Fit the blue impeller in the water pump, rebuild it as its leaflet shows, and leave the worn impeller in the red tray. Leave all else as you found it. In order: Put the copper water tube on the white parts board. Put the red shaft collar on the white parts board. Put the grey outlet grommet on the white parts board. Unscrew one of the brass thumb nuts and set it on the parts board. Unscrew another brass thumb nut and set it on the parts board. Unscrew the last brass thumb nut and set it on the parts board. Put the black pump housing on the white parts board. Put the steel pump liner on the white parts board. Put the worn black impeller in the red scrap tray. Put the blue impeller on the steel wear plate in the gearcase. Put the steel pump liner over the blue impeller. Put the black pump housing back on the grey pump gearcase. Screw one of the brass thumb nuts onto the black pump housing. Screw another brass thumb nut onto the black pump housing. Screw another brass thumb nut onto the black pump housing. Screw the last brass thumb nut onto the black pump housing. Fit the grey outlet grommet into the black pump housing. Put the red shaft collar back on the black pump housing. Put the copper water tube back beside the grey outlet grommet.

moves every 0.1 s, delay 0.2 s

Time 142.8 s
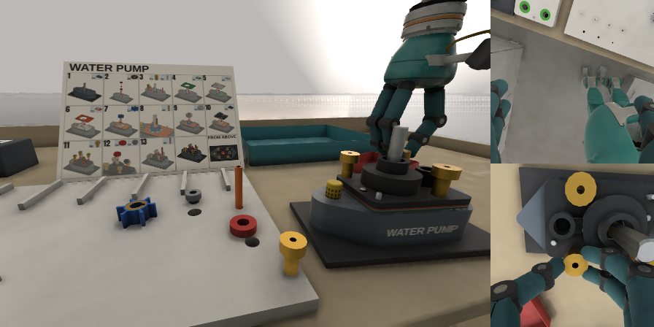C518 R558517326500600501402500481016t500484645i512517646m488517646e622452287 L410447244500600499588501548126t500575645i512426647m488426647e389423182 E471518

R500500498500540500500
R500500499500544500500
R500500500500546499500
R500501499501547499500
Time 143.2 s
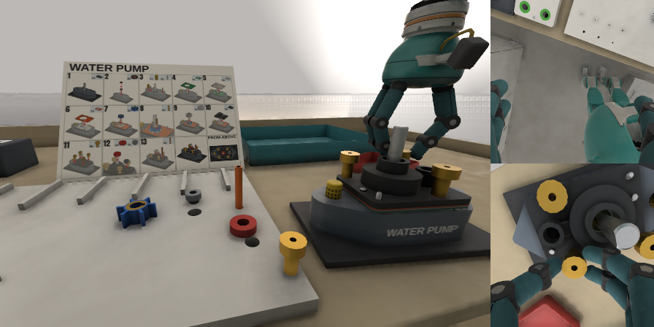C518 R558517325500600500404500529021t500481645i512519646m488520646e622451287 L410447244500600499588501548126t500575645i512426647m488426647e389423182 E471518

R500500499501546500500m500499499
R500500499500546500500m500498499
R499500500500547500500
R499500500500547500500
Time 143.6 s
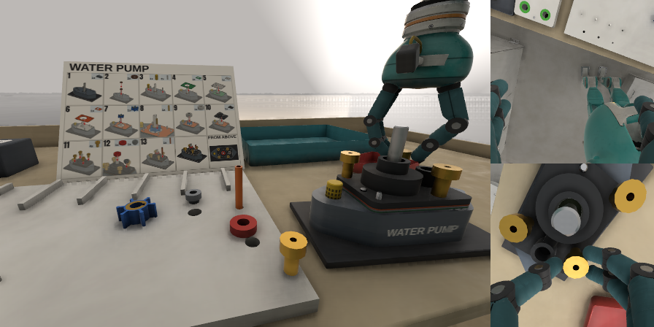C518 R558517325500600500447500585022t500481645i512519646m488521646e622452287 L410447244500600499588501548126t500575645i512426647m488426647e389423182 E471518

R500500500500546500500
R500500500501543499500
R500500499501527499500
R500500499500509500500m500499500
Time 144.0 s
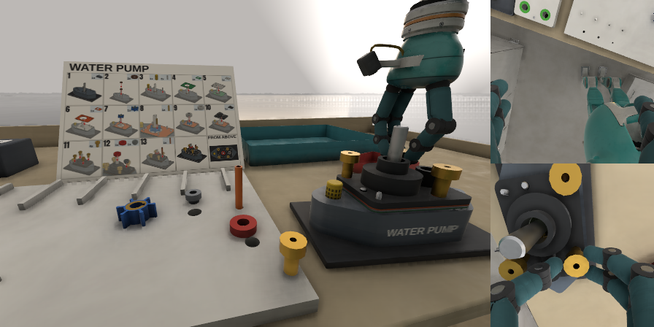C518 R558518325500600500514500599021t500481645i512520646m488520645e622452287 L410447244500600499588501548126t500575645i512426647m488426647e389423182 E471518

hold
Ri500498499
Rt500503500i500499500m500502501
R500500500500499500500t500503499i500497499m500499500
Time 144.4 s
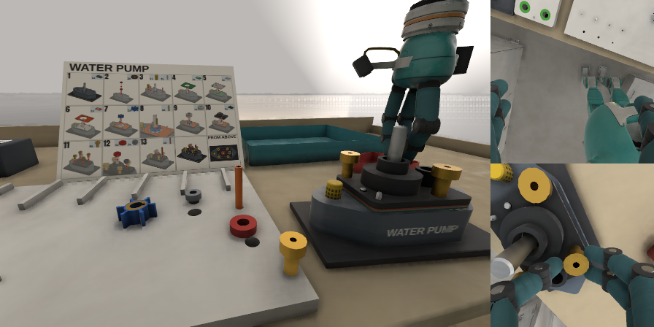C518 R558518325500600500530500595022t500481645i512520647m488519646e622452287 L410447244500600499588501548126t500575645i512426647m488426647e389423182 E471518

R499500500500498500500t500508497i500492498m500495499
R499500500500497500500t500510496i500490497m500492498
R500500500500494500500
R500500500500484500500t500509497i500490497m500493498
R500500500500472500500
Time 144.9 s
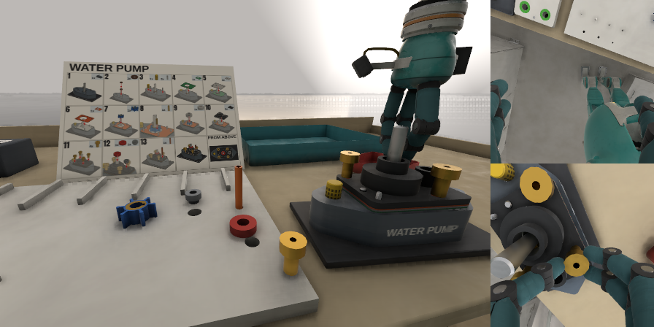C518 R557518325500600500526500597017t500485644i512519646m488518646e622452287 L410447244500600499588501548126t500575645i512426647m488426647e389423182 E471518

R500500500499462501500
R500500500499456501500t500510496i500489497m500493498
R500500500500454500500t500512495i500488496m500492497
R500500500500453500500t500513495i500487496m500491497
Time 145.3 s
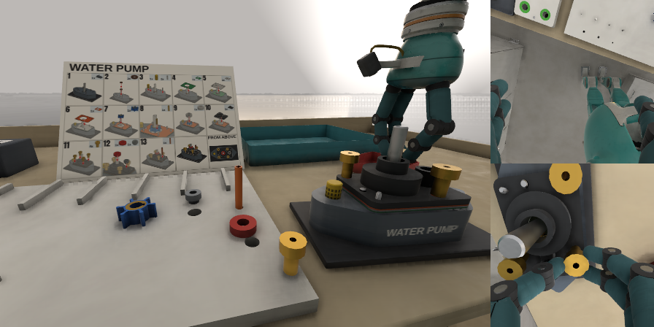C518 R558518325500600500488500599017t500485644i512519646m488518646e622452287 L410447244500600499588501548126t500575645i512426647m488426647e389423182 E471518

R499500500499454500500t500514494i500486496m500490497
R499500500499453501500
R499500499499453501500
R499500499500453500500
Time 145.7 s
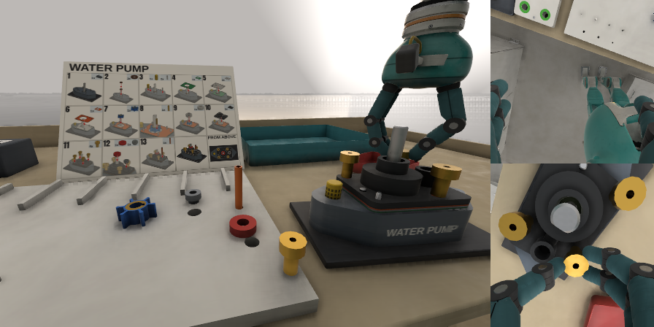C518 R558518325500600500427500568016t500485644i512518646m488517645e622452287 L410447244500600499588501548126t500575645i512426647m488426647e389423182 E471518

R499500499500453500500
R499500499499456500500e500498500
R499500499499473500500
hold
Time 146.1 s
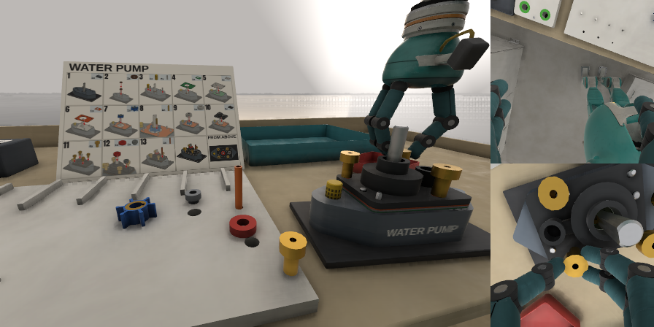C518 R558518326500600501400500503015t500485644i512517646m488517646e622452286 L410447244500600499588501548126t500575645i512426647m488426647e389423181 E471518

hold
hold
R500500500500500500500
hold
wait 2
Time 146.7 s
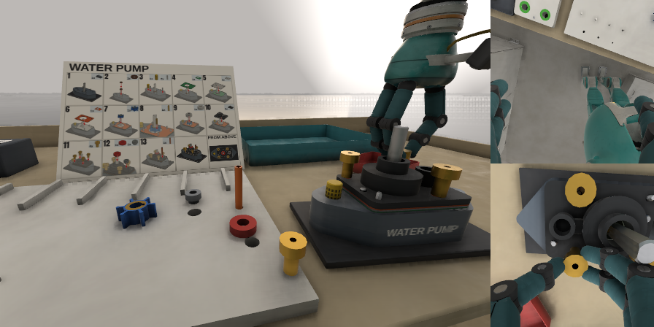C518 R558518326500600500402500479015t500485644i512517646m488517646e622452287 L410447244500600499588501548126t500575645i512426647m488426647e389423181 E471518

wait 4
R499500499500501500500t500510496i500492497m500494498
R499500498500504500500t500503499i500498499m500498499
R499500497500516500500t500499500i500501500m500501500
R499500497500530500500t500498500i500502500m500502500
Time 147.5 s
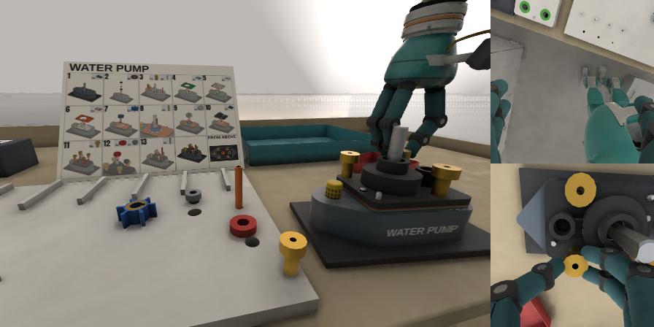C518 R558518326500600500402500480015t500484645i512517646m488517646e622452287 L410447244500600499588501548126t500575645i512426647m488426647e389423182 E471518

R499500498500540500500i500502500m500502500
R500500499500545500500i500502500
R500500499500547500500
R500500500500547500500
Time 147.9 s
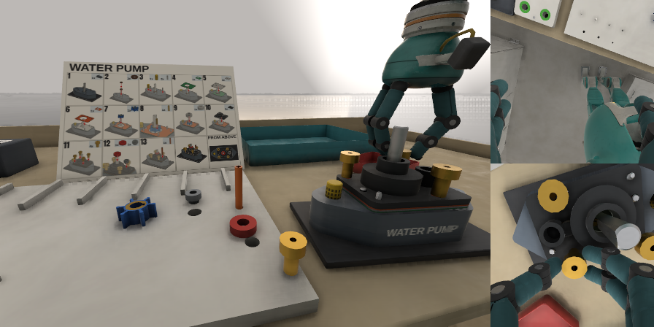C518 R558517325500600500404500529021t500481645i512519646m488520646e622452287 L410447244500600499588501548126t500575645i512426647m488426647e389423182 E471518

R500500500500547499500
R500500500501547499500
R499500500501546500500
R499500499500547500500
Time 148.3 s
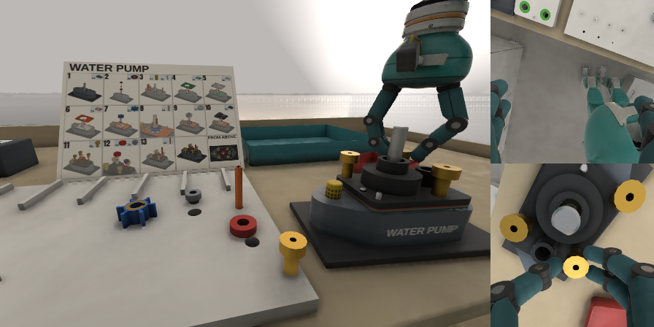C518 R558518325500600500439500579022t500482645i512520647m488521646e622452287 L410447244500600499588501548126t500575645i512426647m488426647e389423182 E471518

R499500499500547500500m500498500
R499500500501543500500m500499500
R500500500500527500500
hold
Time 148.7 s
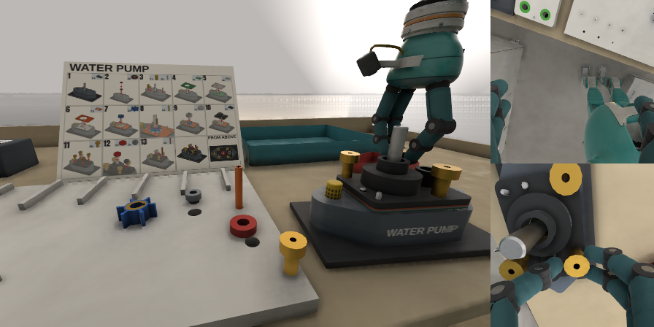C518 R557518325500600500506500600022t500482645i512521647m488520646e622452287 L410447244500600499588501548126t500575645i512426647m488426647e389423182 E471518

Rm500498499
hold
Rt500502501m500501500
R500500500500499499500t500503499i500497499m500498500
R500500500500498499500t500508497i500492498m500494499
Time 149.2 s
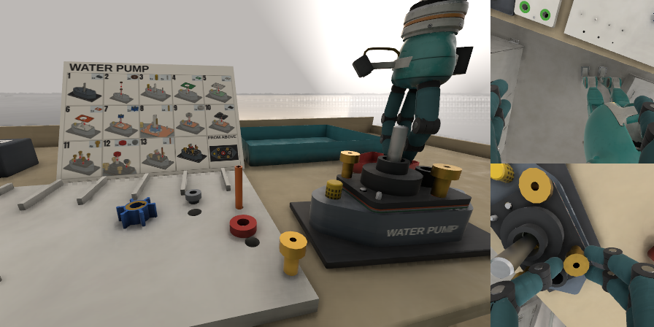C518 R557518325500600500529500596021t500482645i512521647m488520646e622452287 L410447244500600499588501548126t500575645i512426647m488426647e389423182 E471518

R500500500500497500500t500512494i500488496m500490497
R500500500500495500500t500509497i500491498m500493498
R500499500500484500500t500509497m500492498
R500498500500472501500i500492498m500493498
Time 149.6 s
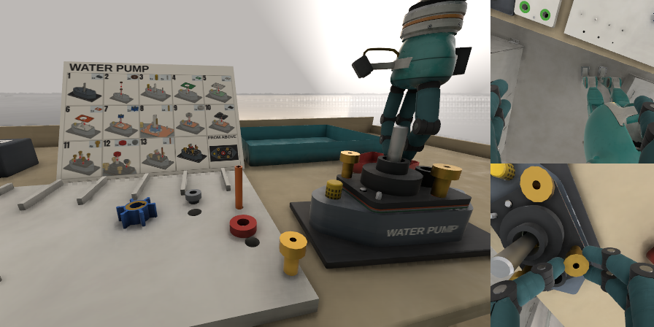C518 R558518325500600500525500597016t500485644i512518646m488518646e622452287 L410447244500600499588501548126t500575645i512426647m488426647e389423182 E471518

R500497500500462501500
R500497500500456500500i500491497
R500497500500454500500t500511495i500490496m500491497
R500497500499454500500t500513495i500489496m500490497
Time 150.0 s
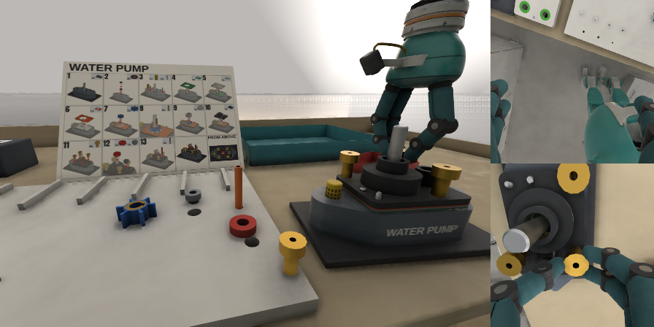C518 R558517325500600500471500596017t500484645i512518646m488518646e622452287 L410447244500600499588501548126t500575645i512426647m488426647e389423182 E471518

R499497500499453500500t500514494i500488496m500489496
R499498500500453501500t500515494i500487496m500488496
R499498500500453501500
R499497499499453500500
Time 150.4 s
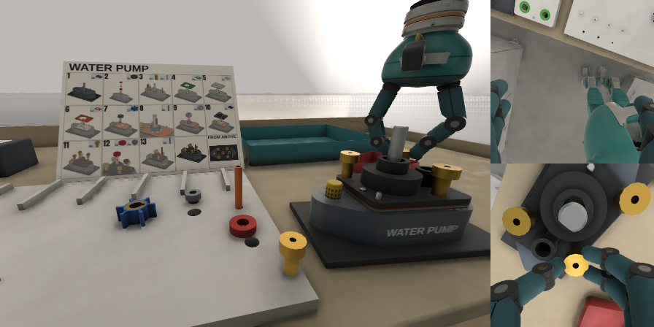C518 R558517325501600500421501561016t500485645i512517646m488518646e622452287 L410447244500600499588501548126t500575645i512426647m488426647e389423181 E471518

R499498499499453500500
R499498499499456501500e498495500
R499498498500473500500
hold
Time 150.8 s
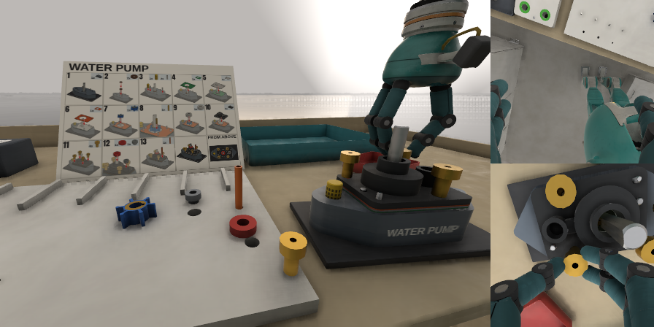C518 R558517326500600500401500488015t500485645i512517647m488517646e622452287 L410447244500600499588501548126t500575645i512426647m488426647e389423181 E471518

R499498498
hold
Rt500512495i500492497m500492497
R499500498t500504498i500497499m500497499
R499501498500504501500t500499500i500501500m500501500
R499501497500517500500t500498500i500502500m500502500
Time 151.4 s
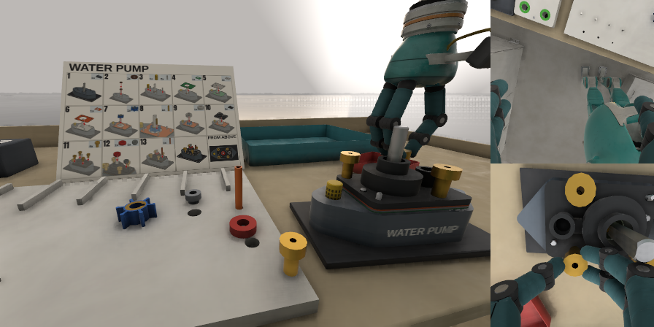C518 R558517326501600500402501479015t500484645i512517647m488517646e622452287 L410447244500600499588501548126t500575645i512426647m488426647e389423181 E471518

R500501497499532500500t500498500i500503500m500503500
R500501499500541500500i500503500
R500500500500544500500
R500500499500546500500
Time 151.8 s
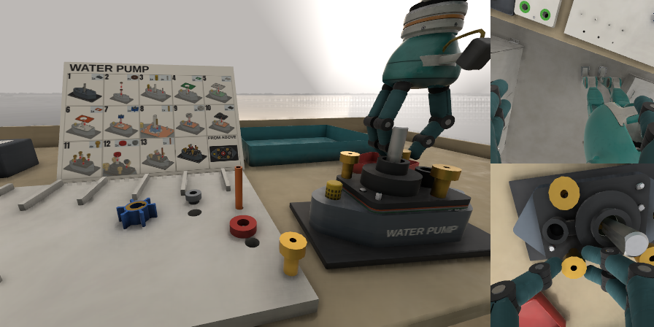C518 R558518325500600500400500505021t500481645i512518647m488520646e622452287 L410447244500600499588501548126t500575645i512426647m488426647e389423182 E471518

R500500499501547499500t500499500m500499500
R500500499501547499500
R499500500500546500500
R499500500500546500500
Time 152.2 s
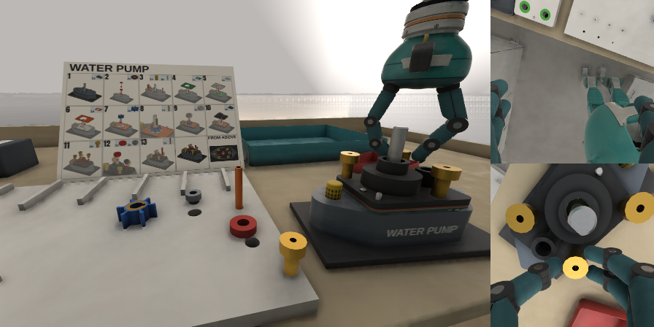C518 R558518325500600500426500568023t500480645i512520647m488521646e622452287 L410447244500600499588501548126t500575645i512426647m488426647e389423182 E471518

R499500499501546500500
R499500499501547500500m500498500
R500500500500544500500
R500500500500526500500
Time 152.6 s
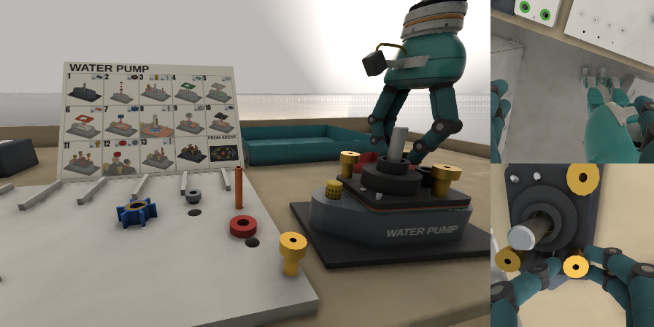C518 R558518325500600500488500599024t500480645i512520647m488521646e622452287 L410447244500600499588501548126t500575645i512426647m488426647e389423182 E471518

R500500500500509500500
hold
hold
R499499500500499500500t500504500i500496500m500496500
